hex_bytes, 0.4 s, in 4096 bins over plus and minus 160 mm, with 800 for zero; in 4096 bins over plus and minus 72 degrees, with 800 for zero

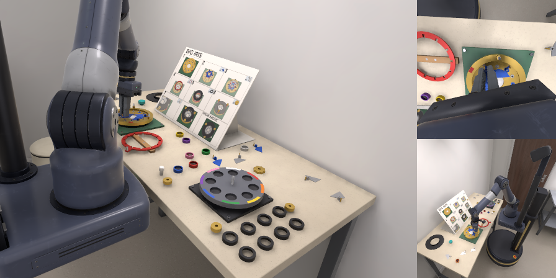R -269 410 1028, -5 100 -9, -85 1 53, 8. Base. Camera 468, 4 43 90, 100 -9 0

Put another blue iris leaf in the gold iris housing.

7D680B81D8057F7801FFF800800800
